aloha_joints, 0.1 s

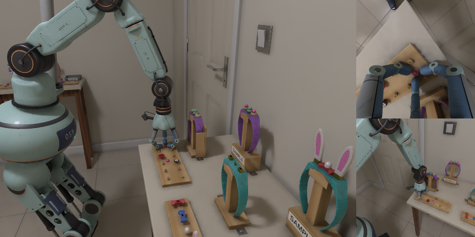R joints 0 43 107 1 22 -38, 457 4 14, 1 0 -100, 79 61 1, 20, tips 0 -18 133, 16 9 133, -16 9 132. Torso joints 279. Base. Camera 596 -917 526, -8 92 -39, 100 9 -1
[-0.006, 0.754, 1.866, 0.011, 0.381, -0.663, 0.14, 0.000, -0.018, 0.133, 0.016, 0.009, 0.133, -0.016, 0.009, 0.132, 0.279, 0.000, 0.000, 0.000]

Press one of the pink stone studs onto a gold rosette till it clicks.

[-0.006, 0.754, 1.867, 0.011, 0.379, -0.662, 0.13, 0.000, -0.016, 0.133, 0.014, 0.007, 0.133, -0.014, 0.008, 0.133, 0.279, 0.000, 0.000, 0.000]
